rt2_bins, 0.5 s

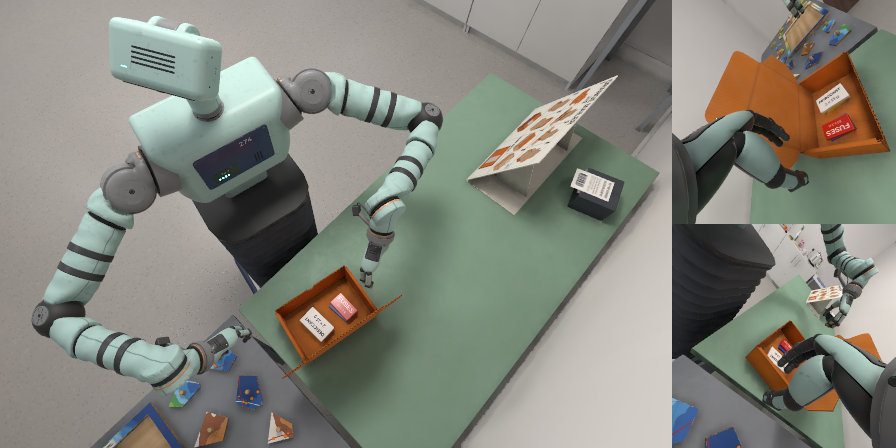R 414 -237 207, 3 -1 -100, -12 99 -1, 37, tips 12 15 104, 18 64 105, 3 64 105. L 451 143 197, 10 7 -99, -57 82 0, 48, tips 13 -8 105, 18 -68 105, 3 -69 105. Base. Camera 669 -64 1143, -37 20 -91, 55 83 -4

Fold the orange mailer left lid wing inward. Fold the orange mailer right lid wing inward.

0 146 145 134 123 119 168 140 128 128 128 128 128 128 128 128 128 136 132 136 136 127 58 148 128 126 128 128 129 128 128 128 128 128 128 128
